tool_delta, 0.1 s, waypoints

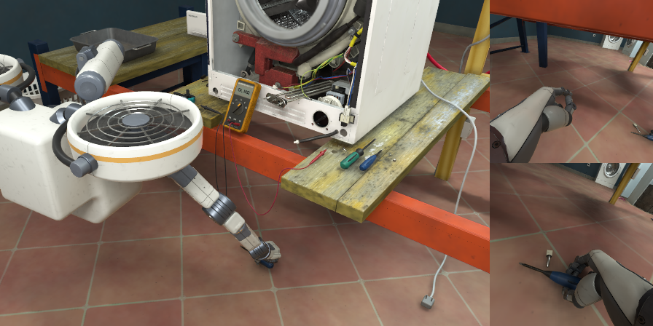R 79 1220 1260, -21 95 24, 73 -1 68, 25, tips 15 29 124, 24 69 125, 7 68 125, -10 40 63, -21 39 58. L -364 982 1414, 71 69 -8, -20 9 -98, 0, tips 33 -78 94, 28 -110 122, 6 -40 64, -10 -38 59, -22 -38 55. Camera 1238, 1 53 85, 100 -1 0

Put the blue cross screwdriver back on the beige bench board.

R500499500500500501485t502519495i499490498m499489496r500500495l501500496 Lt500500501i500500500m500500500r500501500l501501501
